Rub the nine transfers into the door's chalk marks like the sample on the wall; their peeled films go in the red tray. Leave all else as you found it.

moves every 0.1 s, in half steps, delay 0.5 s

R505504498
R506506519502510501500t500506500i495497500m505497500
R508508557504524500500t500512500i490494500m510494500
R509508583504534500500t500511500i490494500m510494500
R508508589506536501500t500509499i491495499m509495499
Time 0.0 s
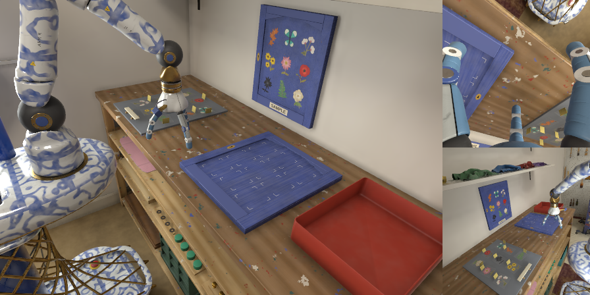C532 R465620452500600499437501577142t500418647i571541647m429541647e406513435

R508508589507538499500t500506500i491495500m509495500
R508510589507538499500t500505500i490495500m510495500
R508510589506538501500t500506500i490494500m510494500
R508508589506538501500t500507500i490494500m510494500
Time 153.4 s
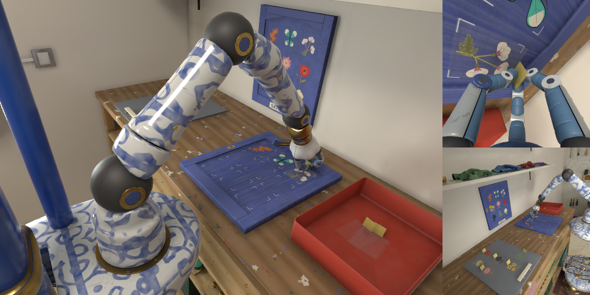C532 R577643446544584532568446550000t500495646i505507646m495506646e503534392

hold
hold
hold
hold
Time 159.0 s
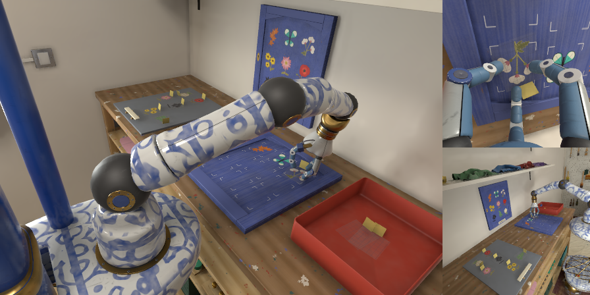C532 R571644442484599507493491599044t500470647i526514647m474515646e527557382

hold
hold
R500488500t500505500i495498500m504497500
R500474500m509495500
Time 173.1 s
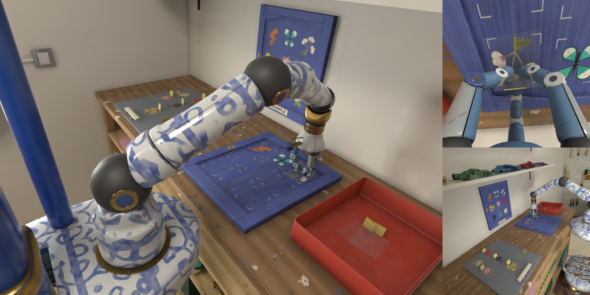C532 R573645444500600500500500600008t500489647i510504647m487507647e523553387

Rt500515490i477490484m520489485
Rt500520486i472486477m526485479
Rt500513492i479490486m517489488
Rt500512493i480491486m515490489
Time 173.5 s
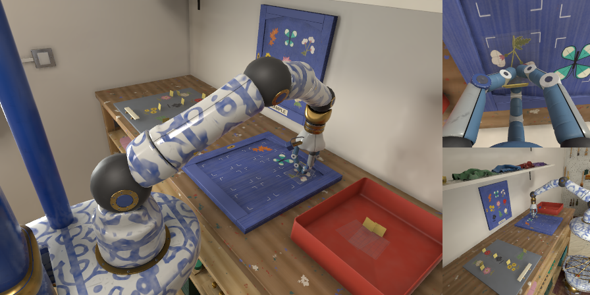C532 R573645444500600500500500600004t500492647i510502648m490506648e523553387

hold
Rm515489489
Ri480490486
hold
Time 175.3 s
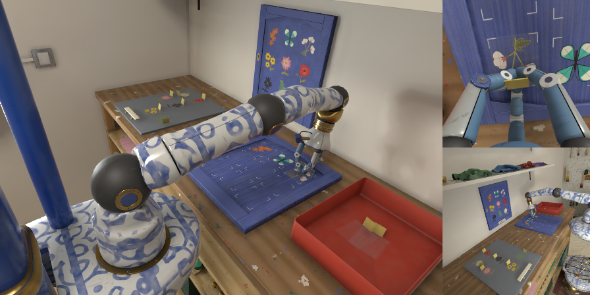C532 R573646444477596485501516599000t500495645i507502646m493505645e526579401

hold
hold
Rt500515491i476489483m519487485
R500508500498498499500t500517489i475488481m521486483
R500508500500492500500t500518489i474487480m522486482
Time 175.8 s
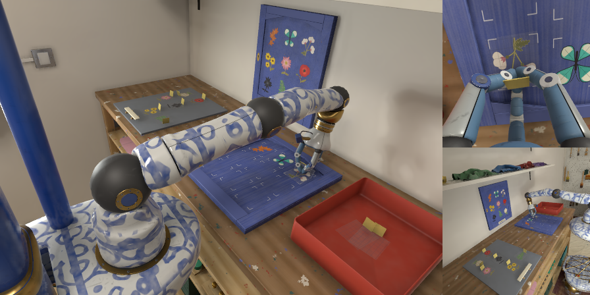C532 R573646444477596484501516599000t500495645i507501646m494505645e526580402

R500508500500486500500
R501510498500482500500
R501510498498480499500
R501510498498480499500
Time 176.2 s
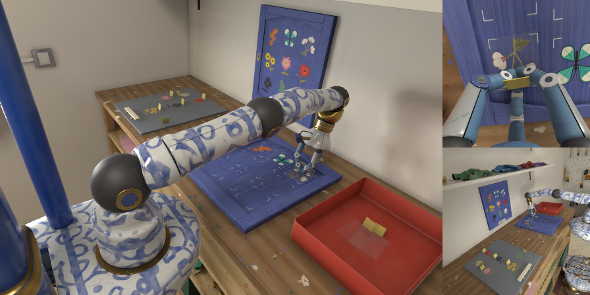C532 R573646444477596484501516599000t500495645i507501646m494505645e526580402

R501510498498484499500
hold
R501510498498496499500
hold
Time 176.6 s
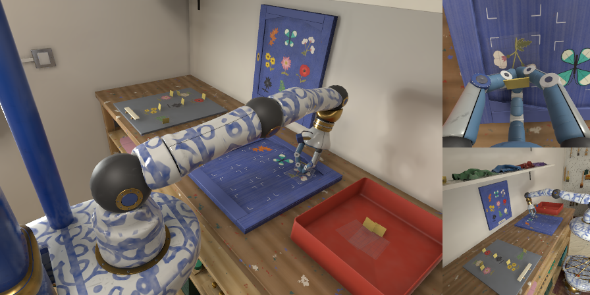C532 R573645444479596482491516598000t500495645i507502646m494505645e525580403

hold
R501510498499490497500
R501510498499482497500
R504512497500478500500i476485480
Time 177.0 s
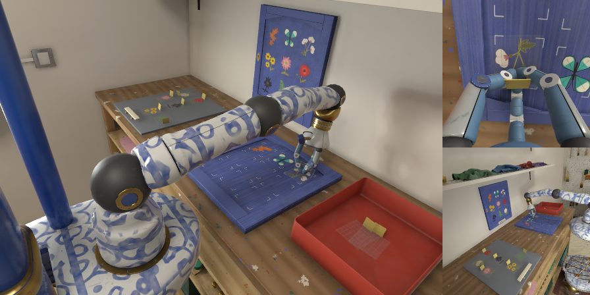C532 R573645444480596480483516597000t500494645i506502646m493505645e525580403

R501512498499480502500i474487480
R501510498498488499500
hold
hold
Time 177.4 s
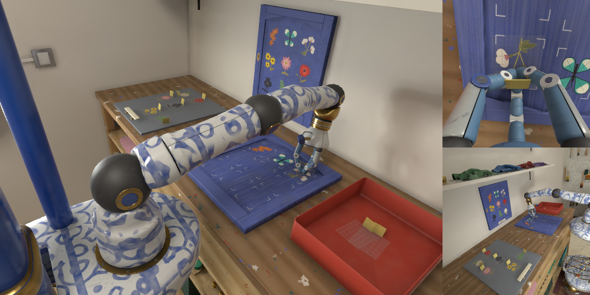C532 R573645444483596479475516596000t500495645i507502646m494506645e525578403

R499504497
R499498497
R497492496501502498500i473488480
R497484496505506496500t500515491i476489483m519487485
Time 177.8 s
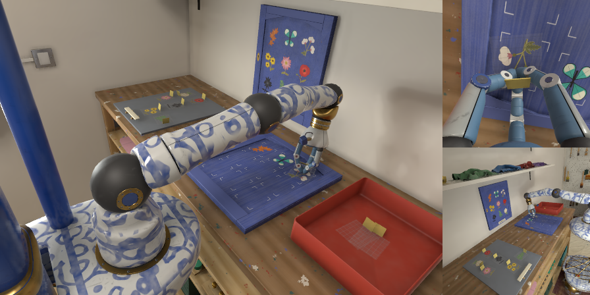C532 R573645444484596478469516594000t500495645i506502646m494506645e524578403

R496482495509514491500t500512493i480492487m515489489
R492482493512522486500
R490482492516526484500i478491486m517489488
R490482492519528483500t500515491i476490483m519487485
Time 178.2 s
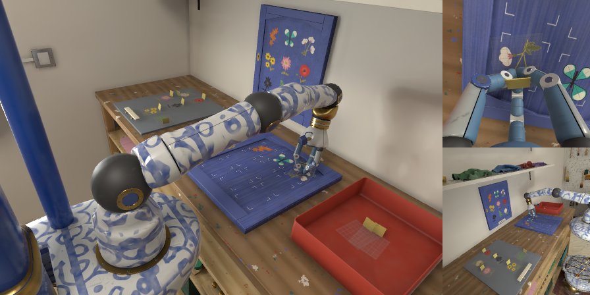C532 R573644444484596478470516594000t500495645i507502646m494506645e524576402

R490484492519530483500t500517489i474489480m521486483
R489486494518528485500t500518489i473488479m523486482
R494492494510518490500
Rt500512493i478492486m516489488
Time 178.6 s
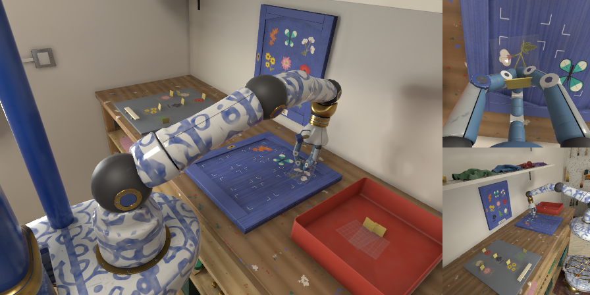C532 R572641443490599488484511598000t500495645i507502646m493506645e524560394

Ri479492487m516489489
hold
R497500501
R493494496i479493486
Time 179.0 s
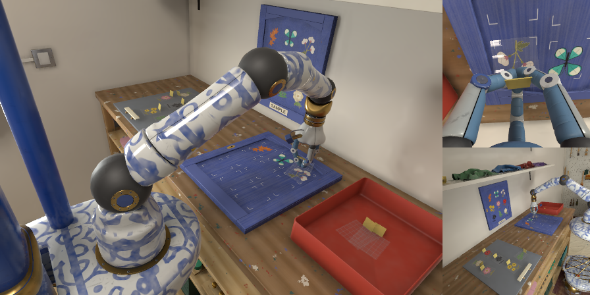C532 R571638442501600500503500600000t500495645i507502646m494506645e519547386

R489486492
R485482490
R483484489m516489488
R482486488
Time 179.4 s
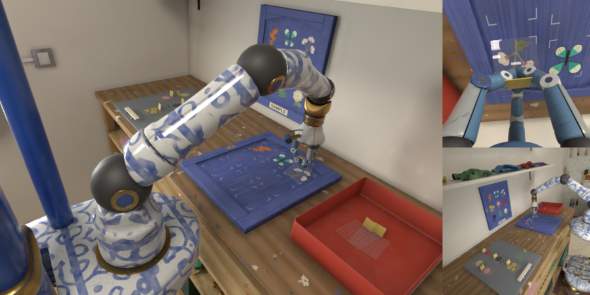C532 R571638442500600500503500600000t500495645i507502646m493506645e519547386

R483482486
R486456488499498502500i478493486e485474478
R491428488
R504418472500496500500i477492485m518489487
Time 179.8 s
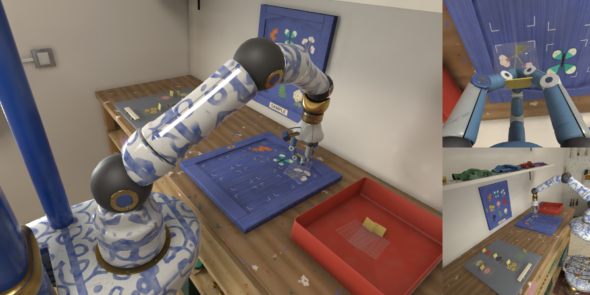C532 R567634440501600500503500600000t500495645i507503646m493506645e517543384

R517426452500496500500t500514491i475491483m520487485
R533456427t500516490i473490480m522486483
R544486412t500517489i471489479m523486481
R548502403t500515491i474491482m521487484
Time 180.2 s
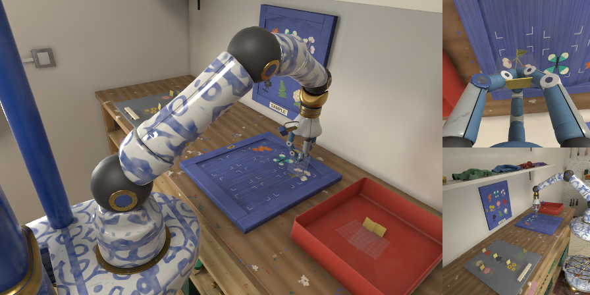C532 R565623437500600500502500600000t500495645i507503646m493506645e514538380

R549504402t500511493i478493486m516490488
R549504402
R549504402
R549504402
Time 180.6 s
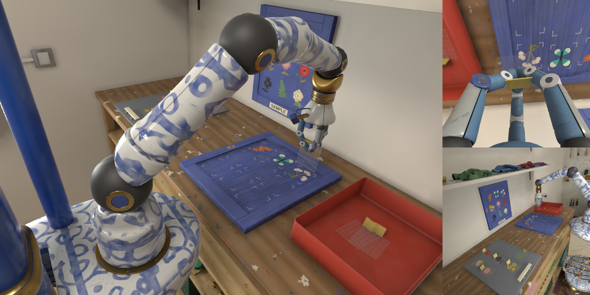C532 R571615424500600500500500600000t500495645i507503646m493506645e511533372

R549504402t500511494i478494486
R549504402
R549504402
R549504402
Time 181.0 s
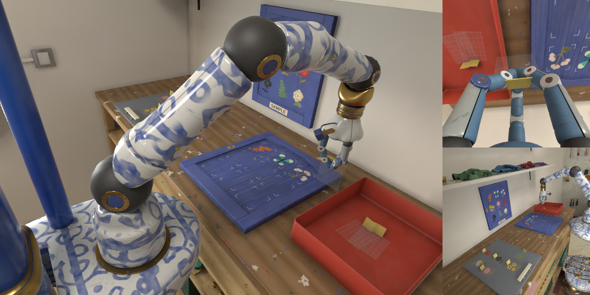C532 R581615403500600500500500600000t500495645i507503646m493506645e513533363

R548506403499500497500
R545522410t500512493i476493485m518489487
R539542425t500511494i478494486m517490489
R527566455
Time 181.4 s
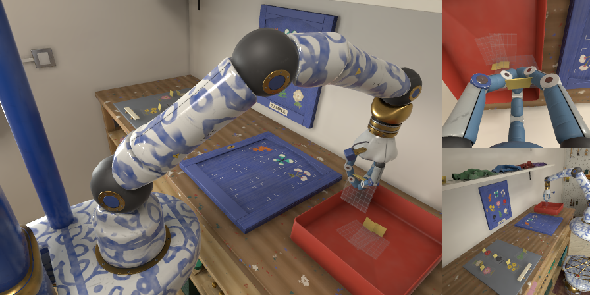C532 R591615383499600500500500600000t500495645i506503646m493506645e517537355

R516582484i477494486e522534485
R516582504t500512493i476493484m518489487
R522574514t500511494i477493486m517490488
R529562523t500513492i475492483m520488485
